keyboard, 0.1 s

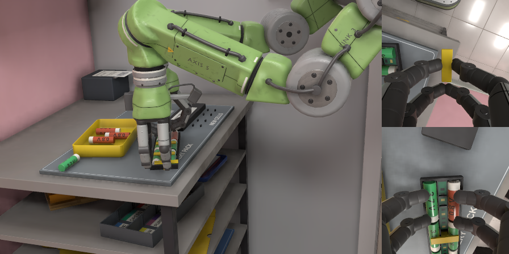R -74 388 1120, 11 99 0, 99 -11 0, 27, tips 18 -26 137, 18 17 131, -18 17 131, -18 -27 137. L -82 363 877, 1 100 0, 0 0 -100, 7, tips 19 13 146, 18 -10 146, -18 -5 146, -18 5 145. Base. Camera 425, -2 32 95, 100 5 0

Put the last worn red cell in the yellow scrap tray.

R> d2 j3 x8 thumb 0 3 -2 ring 0 3 -2 L> x7
